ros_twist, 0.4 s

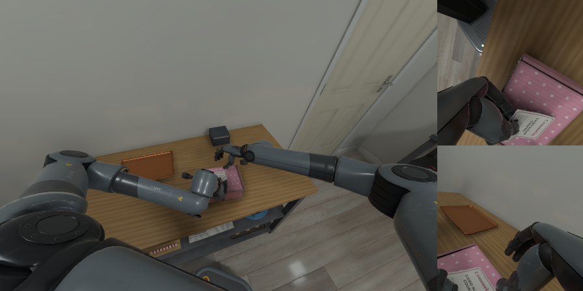R 555 145 137, -19 37 -91, 53 82 22, 40, tips 17 19 123, 26 75 125, 6 75 125, -15 75 121. L 460 127 118, 88 -2 -47, 46 23 85, 0, tips 17 -38 123, 24 -50 123, 6 -51 125, -13 -47 121. Base. Head 18 45. Camera 127 25 698, 67 21 -71, 30 -95 0

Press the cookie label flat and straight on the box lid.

right_twist: {linear: {x: -0.039, y: 0.049, z: -0.051}, angular: {x: 0.01, y: 0.00, z: -0.01}}
right_gripper: {position: 0.040}
right_thumb: {thumb_x: 0.000, thumb_y: 0.000, thumb_z: 0.000}
right_index: {index_x: 0.000, index_y: 0.000, index_z: 0.000}
right_middle: {middle_x: 0.000, middle_y: 0.000, middle_z: 0.000}
right_ring: {ring_x: 0.000, ring_y: 0.000, ring_z: 0.000}
left_twist: {linear: {x: -0.004, y: -0.002, z: -0.014}, angular: {x: -0.28, y: 0.52, z: 0.00}}
left_gripper: {position: 0.000}
left_thumb: {thumb_x: 0.000, thumb_y: 0.000, thumb_z: 0.000}
left_index: {index_x: 0.000, index_y: 0.000, index_z: 0.000}
left_middle: {middle_x: 0.000, middle_y: 0.000, middle_z: 0.000}
left_ring: {ring_x: 0.000, ring_y: 0.000, ring_z: 0.000}
cmd_vel: {linear: {x: 0.000, y: 0.000}, angular: {z: 0.000}}
head: {pan: 0.00, tilt: 0.00}
